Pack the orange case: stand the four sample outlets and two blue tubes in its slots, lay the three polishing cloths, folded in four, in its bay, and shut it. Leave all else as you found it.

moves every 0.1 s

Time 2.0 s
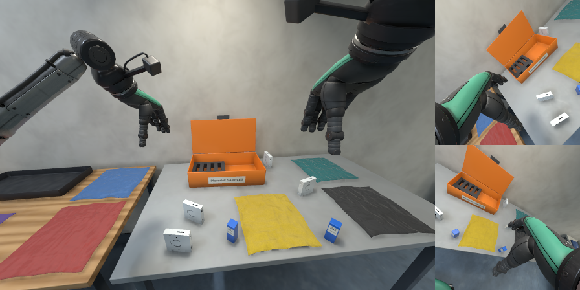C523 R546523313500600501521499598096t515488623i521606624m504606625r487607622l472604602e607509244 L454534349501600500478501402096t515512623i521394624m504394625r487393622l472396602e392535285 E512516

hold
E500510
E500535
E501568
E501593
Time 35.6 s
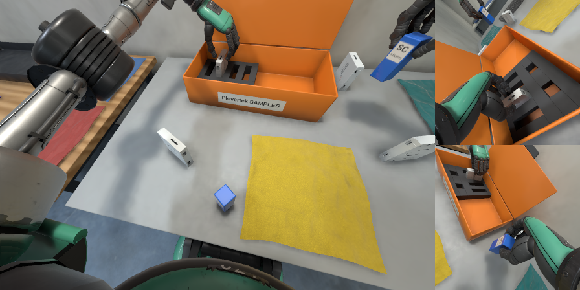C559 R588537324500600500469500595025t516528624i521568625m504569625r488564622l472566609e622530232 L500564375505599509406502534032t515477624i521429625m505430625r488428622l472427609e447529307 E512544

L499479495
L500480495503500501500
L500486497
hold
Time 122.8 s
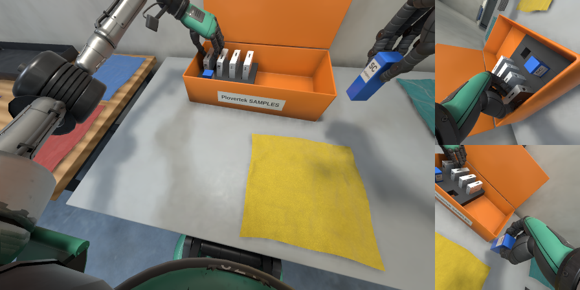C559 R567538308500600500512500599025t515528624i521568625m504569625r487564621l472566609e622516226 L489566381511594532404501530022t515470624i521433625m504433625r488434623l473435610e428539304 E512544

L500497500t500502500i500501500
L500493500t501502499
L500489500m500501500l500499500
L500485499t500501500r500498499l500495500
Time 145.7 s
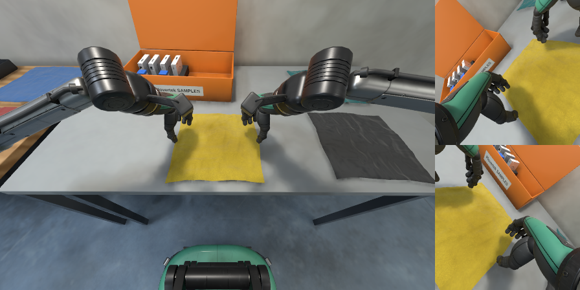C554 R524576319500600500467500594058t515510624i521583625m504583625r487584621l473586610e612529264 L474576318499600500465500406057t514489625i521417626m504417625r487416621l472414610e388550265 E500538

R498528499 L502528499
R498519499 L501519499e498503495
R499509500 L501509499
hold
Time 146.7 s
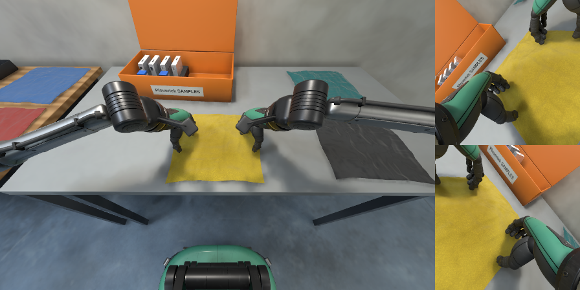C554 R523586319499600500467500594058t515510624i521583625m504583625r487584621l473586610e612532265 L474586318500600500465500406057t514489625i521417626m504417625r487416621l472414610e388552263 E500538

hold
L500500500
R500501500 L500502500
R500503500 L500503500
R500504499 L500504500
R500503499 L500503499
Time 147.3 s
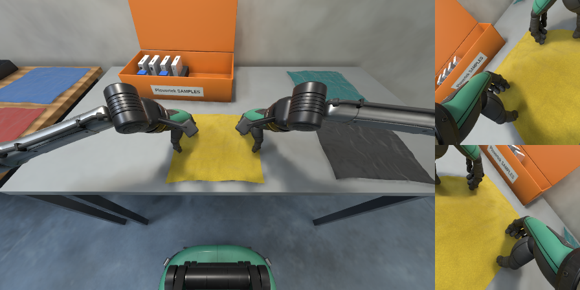C554 R523587319499600500467500594058t515510624i521583625m504583625r487584621l473586610e612533265 L475587318500600500465500406057t514489625i521417626m504417625r487416621l472414610e388553263 E500538

R500503499 L500503499
R500504500 L500504499
R500504500500500499500
hold
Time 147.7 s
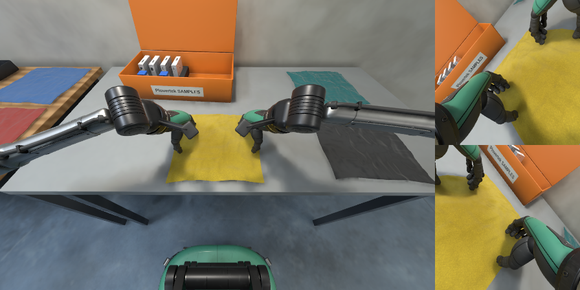C553 R523587320499600501467499594058t515510624i521583625m504583625r487584621l472586610e612533265 L475587319500600501465501406057t514489625i521417625m504417625r487416621l472414610e388553263 E500538

Li499499500
Rm500501501 Lt501501500m501500500
L500503500499500500500
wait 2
R501503500t500505500i500498500m500499500r500495500l500496500 Lt501495500i500502500m500501500r500505500l500504500
Rt501515499i500492500m500497500r500494500l500494500 Lt501483498i500509499m500504499r500506500l500506500
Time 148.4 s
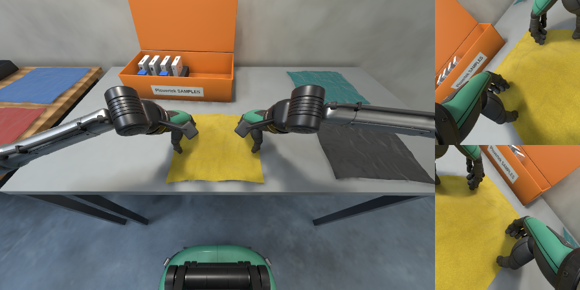C554 R523587319500600501467499594057t515511624i521583625m504583625r487583622l473585610e612533265 L475587319500600501465501406057t515489624i521417625m504417625r487417622l472415610e388553263 E500538

Rt501524497i500487499m500494500 Lt502471495i500515499m500508499
Rt501522496i500487498m500493499r500496500l500496500 Lt502473494i500516498m500509499r500504500l500504499
Rt501513498i499489499m500492500r500494500l500494500 L499503500t501486497m500508500r500507500l500507500
R501503499t500502500m500494500r500492500l500492500 Lt500500501m500507500r500509500l500509500
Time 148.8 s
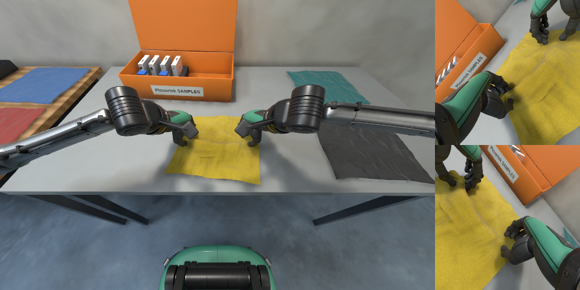C554 R523587319500600501466499594023t516535621i521571624m504575624r487576622l473577610e612533265 L475587318500600501465501406017t517460619i521431624m504426624r487425622l472423609e388553263 E500538

R501503499t500497501i500497500r500495500l500495500 Lt499505502i500503500m500503500r500506500l500506500
Rt499490502i500502500m500501500r500501500l500501500 Lt499511503i500496501m499499501r500499500l500499500
Rt499485503i500506501m500504501r500505500l500505500 Lt499517503i500491502m499495501r500494500l500494500
Rt499486502i500507501m500504501r500506500l500506500 Lt499517503i500490502m499494502r500493500l500493500
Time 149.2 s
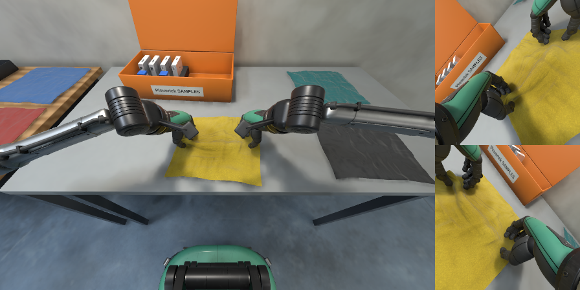C554 R523587319500600501467499594030t515527623i521571624m504573624r487573622l472575610e611533265 L475587318500600501465501406027t516471623i521432624m504428624r487427622l472425610e388553263 E500538

Rt500489501i500507501m500504501 Li500490501m500495501
Rt500491501i500506501m500504501 Lt500508501i500492501m500497501
Rt500492500i500506501m500504501 Lt499506500i501494500
Ri500506501m500504501 L499504500t499506500i501495501m500498501
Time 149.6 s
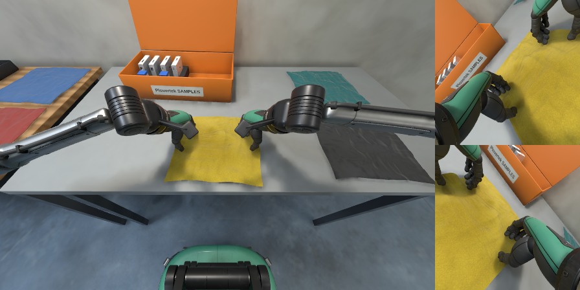C553 R523587319500600501467499594041t515519624i521575625m504575625r487577622l472579610e611533265 L475587319500600501465501406044t516482624i521423625m504423625r487423622l472421609e388553263 E500538

Rt499499501i500501501m500500501r500498500l500498500 Lt500497500i501500500m500500501r500504500l500504500
Rt500510499i500497500m500499500r500495500l500497500 Lt501485498i500506499m500503499r500506500l500505500
Rt501523496i500490498m500495499r500494500l500494500 Lt502473494i499513498m500507498r500505500
Rt503532491i500484497m500492498 L500503501t503467490i499517497m500509498
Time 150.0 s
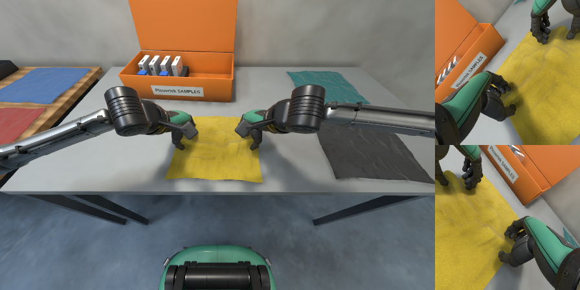C554 R523587319500600501467499594034t515525623i521573625m504575625r487573622l472575610e612533265 L475587318500600501465501406028t516470623i521428624m504426624r487428622l472426609e388553263 E500538

R501503500t503530490i500483496m500490498r500496500l500495500 Lt502475491i499515497m500509498r500503500l500503500
Rt501514495i499489498r500495500l500495500 L499502500t500492498i500508499m500506500r500505500l500505500
Rt500500501m500495500r500493500l500494500 L499502499t499504503i500502500r500506500l500507500
R501502499t499493504i500498501m500498501r500494500l500494500 L499503499t499508504i500501501m500501501r500505500l500506500
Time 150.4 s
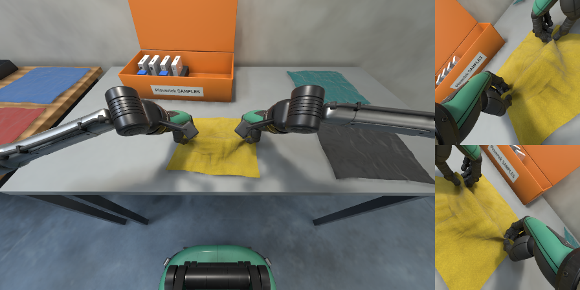C554 R523587319500600500467500594000t517548617i521561623m504565623r487566622l472569610e611533265 L475588318500600501465501406002t517453618i521438623m504434623r487433622l472431609e388553263 E500538

R501503500t499491505i500500501r500495500l500495500 Lt499508504i500500501r500504500l500505500
Rt499491504i500501501m500500501r500497500l500496500 Lt499508503i500498501m500500501r500503500
Rt499493503i500502501m500500501r500497500l500497500 L499504500t499506502i500498501r500503500l500502500
Rt499495501 Lt499505502
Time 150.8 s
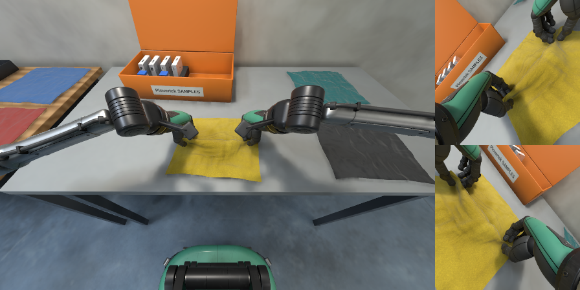C553 R523587319500600501467499594009t516538622i521560623m504564624r487561622l472563610e612533265 L475588319500600501465501406011t516463622i521438624m504435624r487438622l472436609e388553263 E500538

Rt500496501i500503501 Lt500504501i500497501r500501500
Rt500494501i500505501m500502501r500503500l500503500 Lt500506501i500496501m500499501r500497500l500498500
Rt500491502i500507502m500503502r500507500l500507500 L499503500t500510501i500495501m500498501r500494500l500495500
Rt499491502m500504502r500508500l500507500 Lt500510501i500495501r500494500l500494500
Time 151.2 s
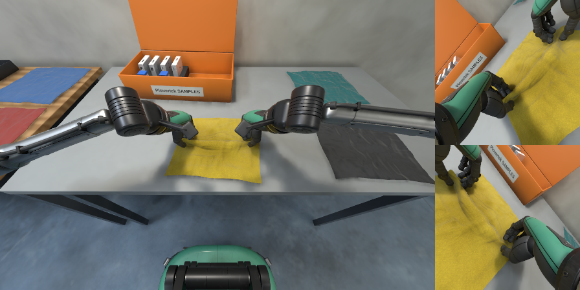C553 R523587319500600501467499594015t516533623i521562624m504564624r487563622l472565610e612533265 L475587319500600501465501406017t515467623i521436624m504434624r487436622l472434609e388553263 E500538

Rt499491502i500507502 Lt500508501i500495501m500498501
R500504500t499493501i501507501m499504501 Lt499506501
Rt500493501i501507501m499504501 Lt499505501i500495501m499498501
R500503500i501507501 Lt499505501m499498501
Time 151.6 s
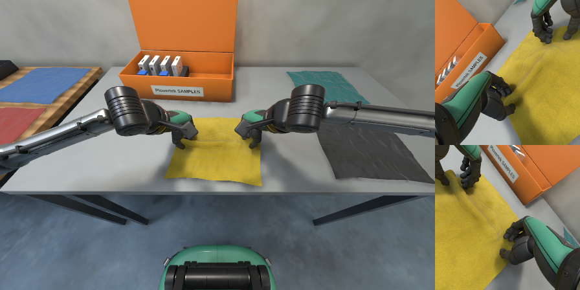C553 R523587319500600500467500594024t515527624i521566625m504567625r487569622l472570610e611533265 L475587318500600501465501406025t515473624i521434625m504433625r487432622l472430609e388553263 E500538

Rt500504499i500500501m500499500r500494500l500495500 Lt500501501i500498501m500499501r500504500l500504500
Rt501516496i500493499m500496499r500493500 Lt501487497i500505499m500503499r500505500l500505500
Rt502527492i499487497m500493498 Lt502474492i500512497m500507498
Rt503527489i499485495m500493497l501498499 L500503500t503467487i500517495m500510497r500503500l500503500
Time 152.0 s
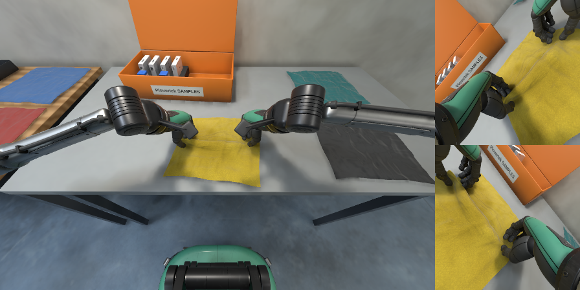C554 R523587319500600500467500594007t516540621i521561624m504564624r487562622l472565610e611533265 L475587318500600501465501406011t516462621i521438624m504436624r487436622l472434609e388553263 E500538

Rt503522490i499486495m501492498r500498500l501497499 Li500513496r500502500l500503500
R501502500t502513494i500490497m501495499r500498500l500497500 L499502500t502486494i499511497m500506499r500504500l500504500
Rt501509497i500492498m500497500r500498500 Lt501490496i499510497r500504500l500504500
R501503500t500505499i500494499r500497500l500497500 Lt500496499i499508498m500501500r500504500l500504500
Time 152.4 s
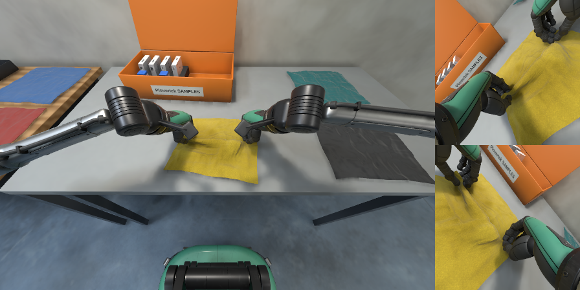C554 R523587319500600500467500594000t517546620i521559624m504560623r487560622l472562609e611533265 L475587318500600501465501406000t516452619i521440624m504443623r487440622l472439609e388553263 E500538

Rt499501500i500496499m500499500 L499504501t500501501i500506499m500500501r500503500l500503500
Rt499498501i500497499m500499500r500497500l500497500 Lt500504502i500504499m500499501
Rt499497502i500497500m500499501r500499500l500499500 L499504500t500504502i500503500
Rt499494503i500500501m500500501r500501500l500501500 Lt499507503i499500501m500498501r500498500l500498500
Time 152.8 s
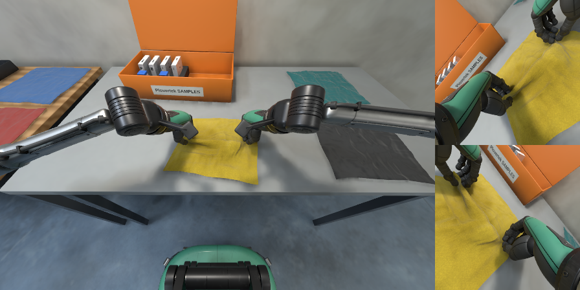C554 R523587319500600501467499594000t516544621i521558624m504560624r487557622l472559609e612533265 L475587319500600501465501406000t516456621i521442624m504442624r487443622l472442609e388553263 E500538

Rt499491503i500504501m500502501 Li500498501r500501500l501500500
Rt500505498i499497499m500498499r500498500l500498500 Lt501493498i499503499m500502500l500501500
Rt502518493i499491497m500495498 L499503500t502482492i499508496m501506498
Rt502519492 Lt502483493i499508497
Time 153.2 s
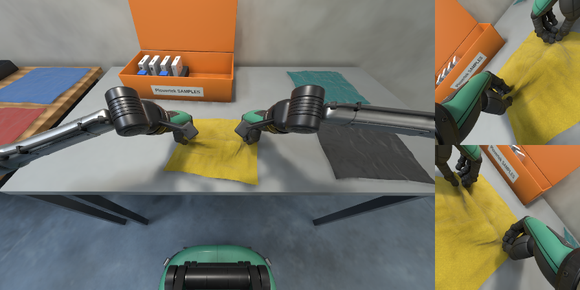C554 R523587319500600501467499594000t516543622i521557624m504559624r487556622l472558609e612533265 L475587318500600501465501406000t516456621i521442624m504444624r487444622l472442609e388553263 E500538

Rt503523488i499487495m500493498 L499503500t503479489i500513495m500506497r500501500l500501500
Rt503525487i499486494m500493497 Lt503478489i500514495
Rt504526486 L499504500t503478488i499515495m500506498
Ri500485494m501493497r500499500 Lt503478488r500501500l500501500
Rt504526486m501492497l500499500 L499504500t503478488i498516494m501506498l500502500
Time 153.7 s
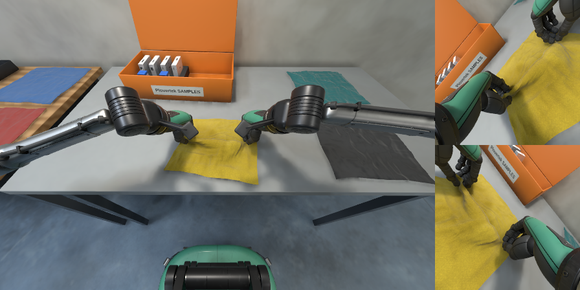C553 R523587319500600501467499594000t515544622i520558624m504558624r487555622l472557609e612533265 L475587319501600501465501406000t516453621i521442624m504446623r487445622l472443609e388553263 E500538

R501504501i500484494 Lt504477488r500502500
Li499517493m501506497
Lt504477487
Rt503527486r500499500 Lm500507497l500501500
L499503501
Rl500499500
Ri498484493m500491496 Lt504476487
hold
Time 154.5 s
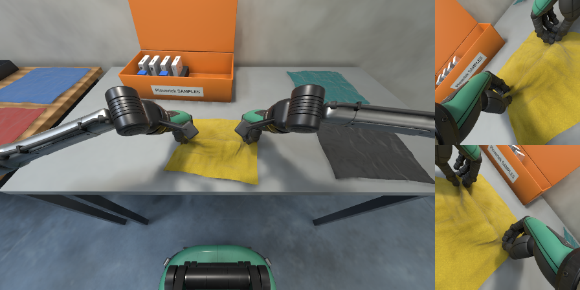C553 R523587319500600501467499594000t516544622i522557624m504558625r487554622l472556609e611533265 L475587319500600501465501406000t516453621i521442624m504446624r487447622l472446609e388553263 E500538

Lr500501500
R501504500i499483493
Li499518493m501507497
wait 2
R500500501500500500500 L498504500
R500501500t503524488i498485494m501492497l500501500 Ll500501500
R500503500t501511496i498491498m501496499r500502500l500502500
R501503500499500500500t499492501i499502500m500504500r500509500l500507500
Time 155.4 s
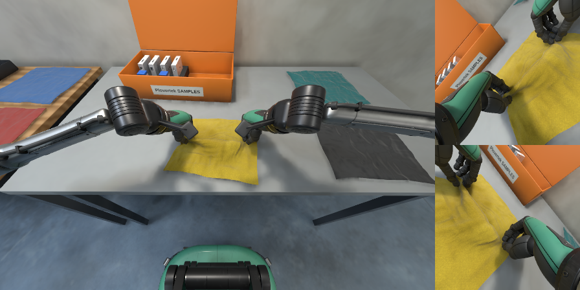C554 R523587319500600501467499594000t516543623i521558625m504557625r487554622l472556609e612533265 L475587318501600501465501406000t516453621i520442625m504446624r487448622l472446609e388553263 E500538

R501502500t499490502i500503501m500503501r500506500l500505500
R501501500t499486502i500506501m500506501r500507500l500507500
R500499499i500509501m500505501r500505500l500506500
R500499499t500493500i500510500m500506500r500505500l500506500
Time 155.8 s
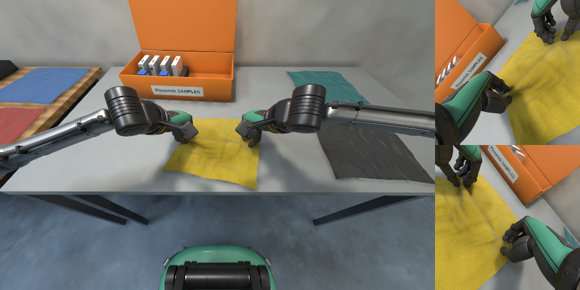C554 R523587319499600500467500594017t515531624i521562625m504563625r487563622l472564609e612533265 L475587318501600501465501406000t516453621i520442625m504446624r487448622l472447609e388553263 E500538

R500499498t500495500i500510500m500506500r500505500l500505500
R499498498501500500500i500505500m500504500l500504500
R498498497t500496500m500504500r500504500l500504500
R498498497t500495500i500502500m500504500r500506500l500506500
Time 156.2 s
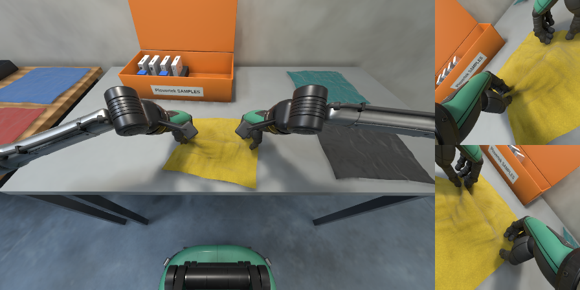C554 R523586318500600501467499594029t515526624i521571625m504569625r487568622l472570609e612533264 L475587318500600501465501406000t516453621i520442625m504446624r487448622l472447609e387553262 E500538

R499499497501500500500m500504500l500504500
R499499497t500495500i500503500m500504500r500505500l500505500
R499500496t500497500l500502500
R498500496501500500500t500495500i500504500m500504500r500504500l500505500
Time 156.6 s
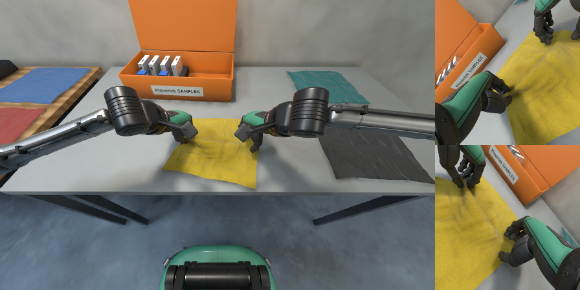C554 R522586316500600502467498594038t515520624i521573625m504574625r487574622l472576609e612533264 L475587318500600501465501406000t516453621i520442625m504446624r487448622l472447609e387553262 E500538

R499501497t500499500i500502500m500502500r500502500l500502500
R499501497t500495500i500505500m500505500r500504500l501505500
R499501498500500501500t501500500i500501500m500501500r501500500l501501500
R499500498t500495500i500504500m500504500r500504500l500504500
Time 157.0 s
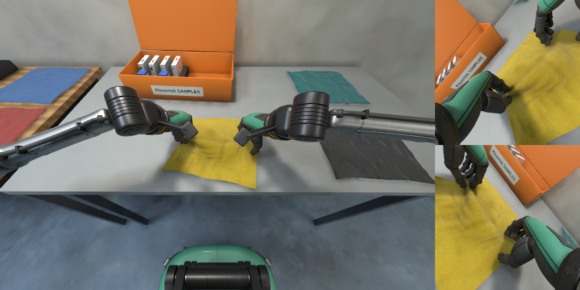C554 R522586315499600503467497594046t515517624i521578625m504578625r487578622l473580609e612534264 L475587318500600501465501406000t516453621i520442625m504446624r487448622l472447609e388553262 E500538

R499500499r500503500
hold
hold
R500500500
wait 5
R499501501
